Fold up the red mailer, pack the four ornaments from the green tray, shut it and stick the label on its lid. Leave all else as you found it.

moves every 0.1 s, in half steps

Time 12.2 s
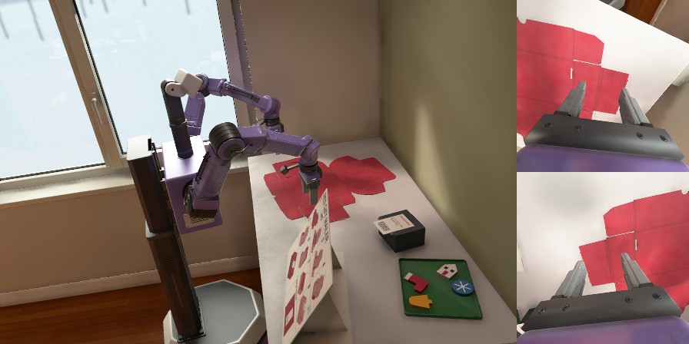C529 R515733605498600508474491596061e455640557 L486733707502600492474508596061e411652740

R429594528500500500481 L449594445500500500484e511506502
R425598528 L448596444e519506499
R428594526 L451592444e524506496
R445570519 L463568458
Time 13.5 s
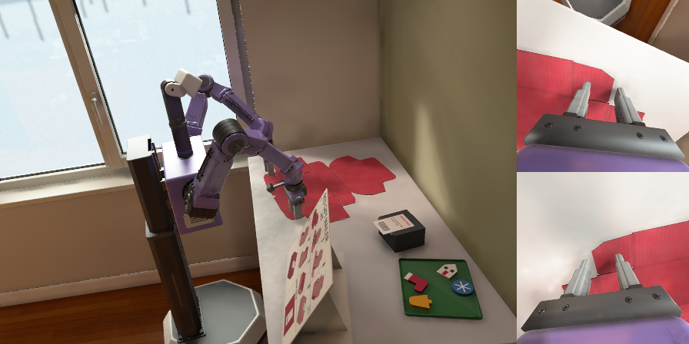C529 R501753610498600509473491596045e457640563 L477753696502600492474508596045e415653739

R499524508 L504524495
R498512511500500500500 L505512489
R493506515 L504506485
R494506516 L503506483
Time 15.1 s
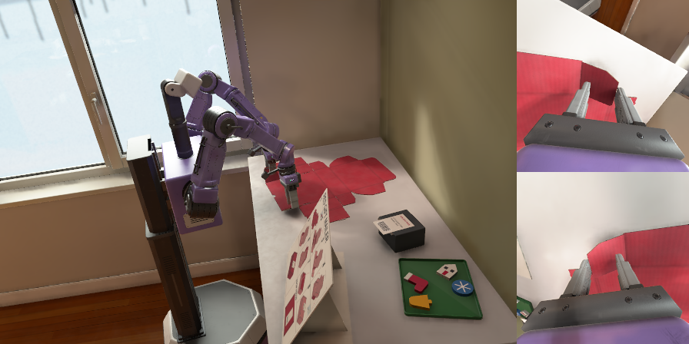C529 R499745616506596474474526593046e448637587 L479745691493596525474473593046e426643716

R502482499506500501500 L500484500496500498500
R508494480533500509500 L495494521466500490500
R511508463560500516500e547500333 L489508537441500483500e418552658
R510534459581500521500e571528281 L489532540418500477500
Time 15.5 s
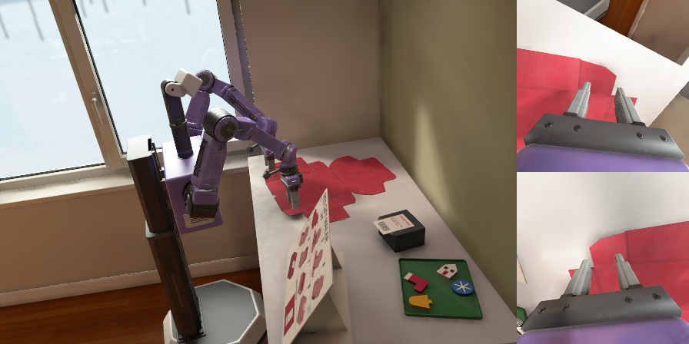C529 R500744613502600490473510596045e449636580 L478744694497599510473490596045e421644723

R507552468590500525500 L490552531410502475500
R500554493581500521500 L498552504418502477500
R496538515563500517500 L505538482436500482500
R493516525542500512500 L506516474459500487500
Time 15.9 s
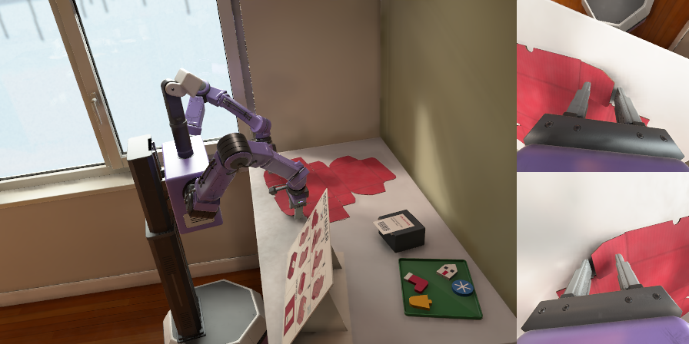C529 R501751612491595530474468591045e460645548 L478751695508595469475532591045e408663750

R493496522526500506500 L506496477475498493500
R494478519515500504500 L503478480485500496500
R494462519511502502500 L505462479489500498500
R491450529510500503500 L508450470490500497500
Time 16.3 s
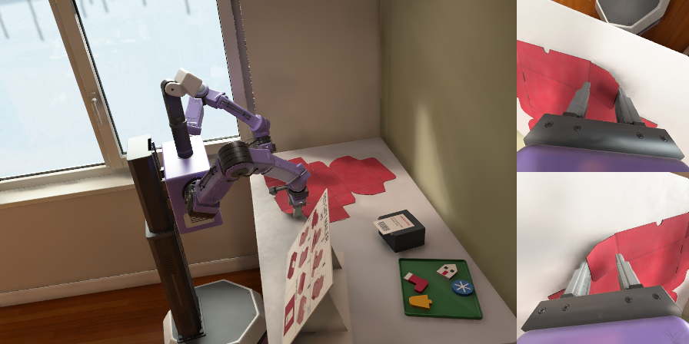C529 R500748614489591539475460588046e461649542 L478748693511591461476541588046e405667753

R487444541510500503500 L510444459490500497500e501492494
R487446551510500503500 L513446449490500497500
R486450556510500503500 L515450445490500497500
R485460559510500503500 L516460442489500498500
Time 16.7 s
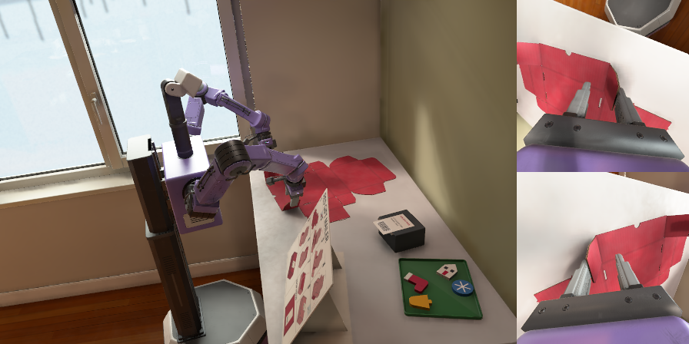C529 R498740621488589543476455586045e459648542 L480740685512589457476545586045e405665752

R483470559510500503500 L517472441489500498500
R483482559511500502500 L517482441489500498500
R484494560512500504500 L516494440490500497500
R483504559512500504500 L516504440490500497500
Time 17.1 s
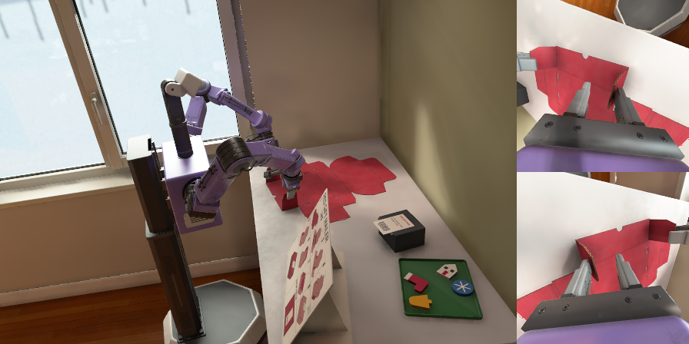C529 R495737630486587548477450584045e460647544 L483737677513587452477550584045e410662749

R484514558511500505500 L515514441490500497500
R485522555510500503500 L514524444490500497500
R485532552 L515532448e545508488
R486540546502500499500 L512540455497500500500e551504479
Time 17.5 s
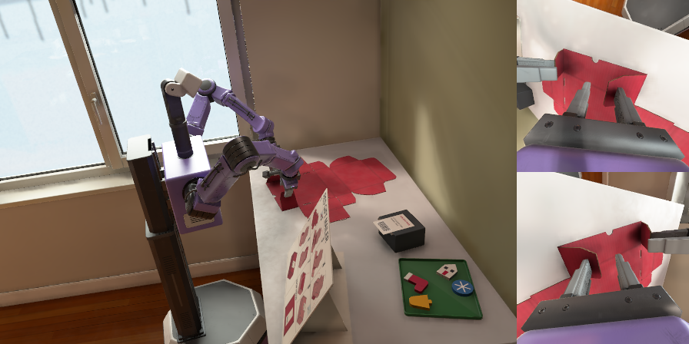C529 R493741639485584552478446581045e465649549 L485741668514585449477553582045e417661746

R489548540496500498500 L510548461503500500500
R492554530493500497500 L508554470506500501500
R493556522493500497500 L507554478507500503500
R496542512 L504542488
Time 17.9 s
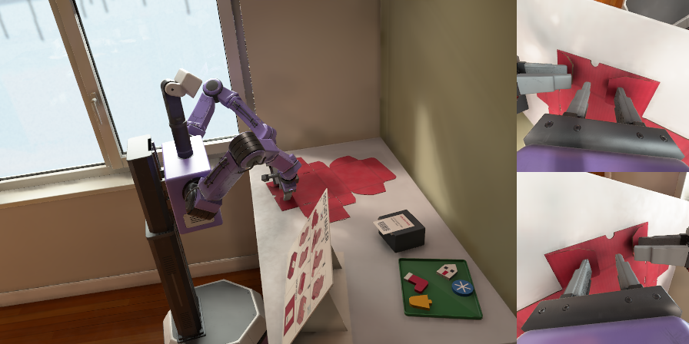C529 R492748643486586549477449583045e469649556 L486748664513586451477551583045e424661742

R497526507497500500500
hold
hold
L500514497498500501500
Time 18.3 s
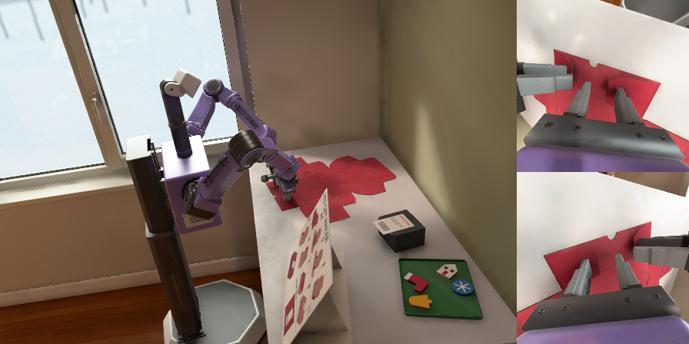C529 R492749643487587547476451584045e470649559 L486749664513587453477549584044e426660740

hold
hold
R503484493498500501500 L499484506501500502500
R506456481494500502500 L494456519505500504500
R512432455487500499500 L488434545511500505500
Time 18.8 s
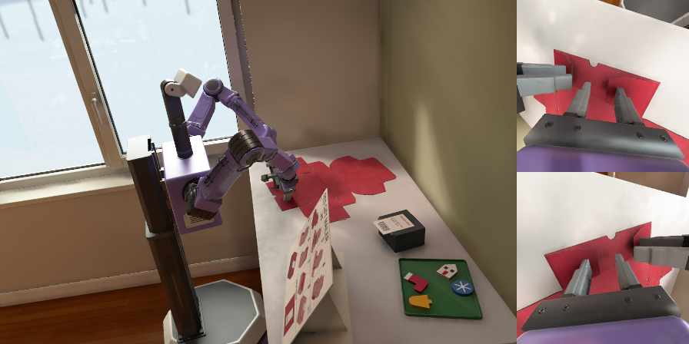C529 R492748643487588546476452584045e468648559 L486748664513588454476548584045e425659740

R518418429482500495500e434460461 L479418571519500506500e427474517
R523418403471500491500e422456469 L471418594530500508500
R535426393460500489500e422456486 L475424610540500511500
R572442403458500488500 L512442618542500512500
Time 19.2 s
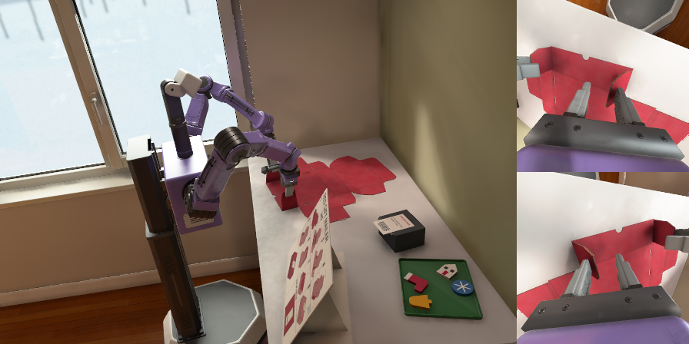C529 R495736631490593536475463589045e458642554 L483736676510593465475537590045e414655741

R611460425459500490500 L556462622540500511500
R645480449464500491500 L597480618534500510500
R663498468471500493500 L624498611529500509500e585504460
R670512488479500495500 L638510596522500507500e600522462
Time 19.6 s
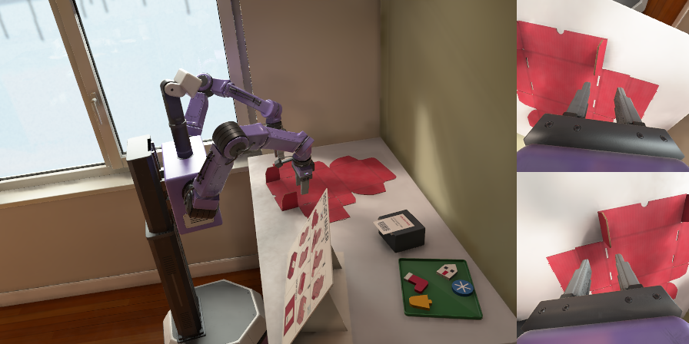C529 R513731621494598517474482595045e459641561 L493731693505598482473518595045e418652737

R668520502485500496500 L645518584515500504500e611538464
R666524511489500495500 L648524575511500502500e615552461
R662532516492500496500 L649532569508500501500
R646548517495500496500 L635548560507500500500
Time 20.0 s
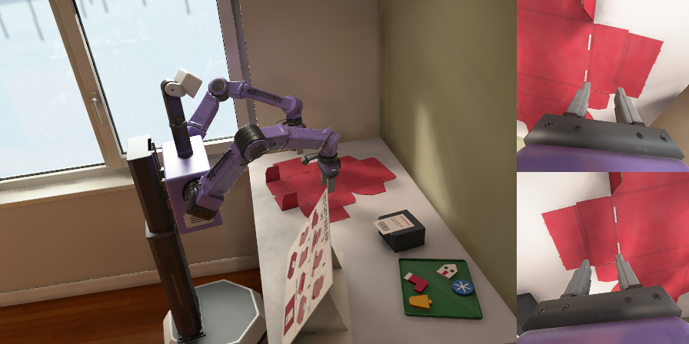C529 R538734622496599511473489596045e474652572 L515734705502599489473511596045e435658731

R622568517495500496500 L614568547
R582588513 L577586529
R544596511 L545596515
R518576505 L519576506
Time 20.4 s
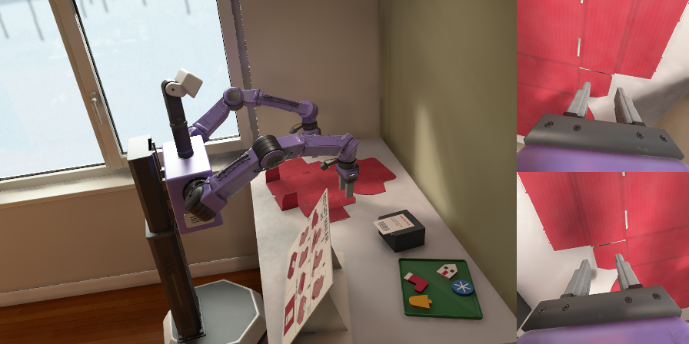C529 R553745625496600508473491596045e484667581 L529745711502600491473509596045e447669726

L506548501
hold
R500506500
hold
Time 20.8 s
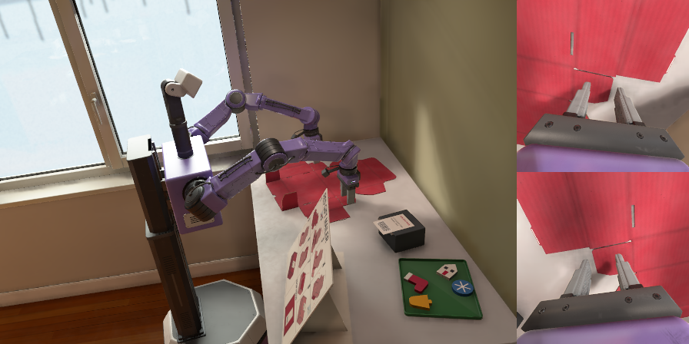C529 R554751625497600508473491596045e486669582 L530751711502600491473509596045e449671726

hold
hold
hold
R500512500 L503512498
R501524502500502500500 L505522497503502500500
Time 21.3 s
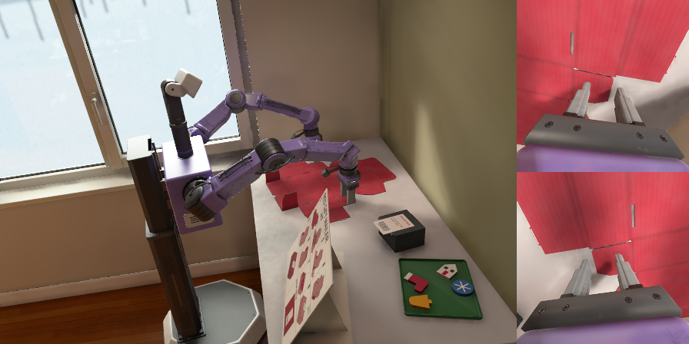C529 R554751625497600508473491596045e486669582 L530751711503600491473509596045e449671726

R502528503 L507526495
R501522504 L505520494
R497512510 L503512490500500500500
R496506515 L502504486
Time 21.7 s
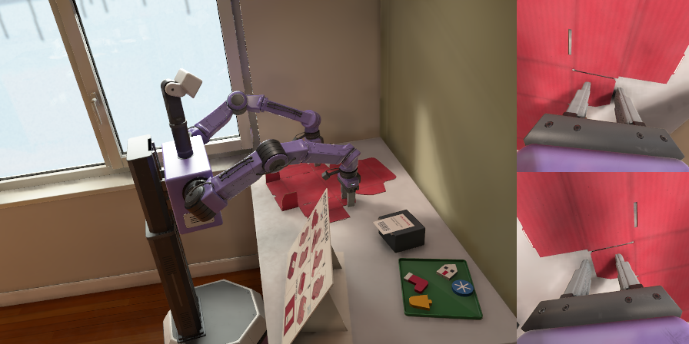C529 R554754625498600508474492596046e486671582 L531754711502600492474508596045e451673724

R494504516 L504504485
R494504516 L504502485
R496498512 L503498490e501504502
R499492508 L503492493
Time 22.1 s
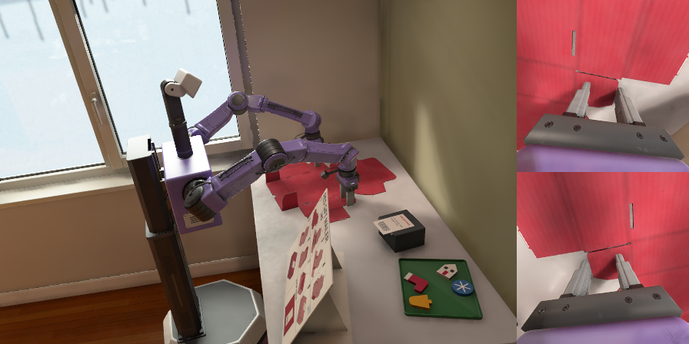C529 R553754627498600507474493596046e486671584 L531754709502600493474507596046e451673724

R499482508500500500500 L503482493503500500500
R497470510493500497500 L501470492508500501500
R496464512481500494500 L502462486521500505500
R496462515469500490500 L503460483533500509500
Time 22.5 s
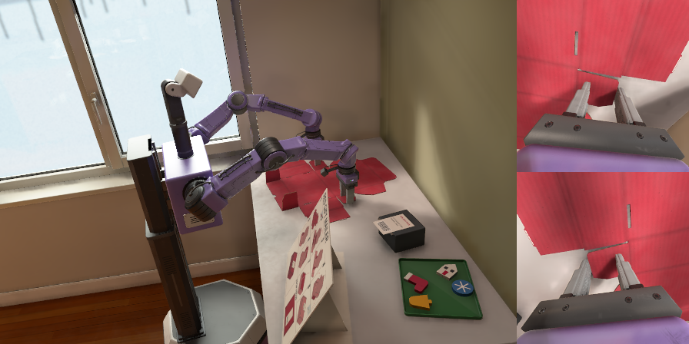C529 R553751627499600504474496596046e485669585 L531751709501600497473503596046e451672722

R494464519458500488500 L505464479542500512500
R494468523455500488500 L507468478545500512500
R494472523458500488500 L507474478541500510500
R495476521467500491500 L505478479533500509500
